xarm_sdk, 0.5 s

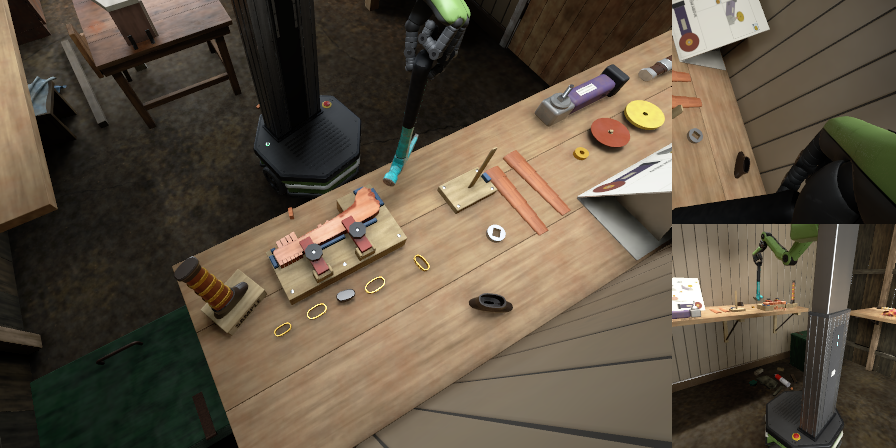R 685 -239 1217, 12 -37 -92, 95 31 0, 12, tips 17 27 124, 17 63 125, 7 45 63, -10 42 56. Base. Camera 944 -647 1623, -33 28 -90, 66 75 -1
arm.set_servo_cartesian([685.1, -238.9, 1217.1, 179.7, 22.7, 107.7])
arm.set_gripper_position(103)
arm.move_thumb(16.7, 27.2, 124.4)
arm.move_index(17.1, 62.7, 125.4)
arm.move_middle(6.6, 45.1, 63.2)
arm.move_ring(-9.8, 42.4, 55.9)
base.move(0.0, 0.0, 0.0)

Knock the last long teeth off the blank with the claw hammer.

arm.set_servo_cartesian([650.7, -289.1, 1220.6, 180.2, 19.5, 95.0])
arm.set_gripper_position(0)
arm.move_thumb(18.3, 55.2, 114.3)
arm.move_index(20.1, 35.8, 113.3)
arm.move_middle(6.6, 45.2, 63.2)
arm.move_ring(-9.8, 41.5, 56.4)
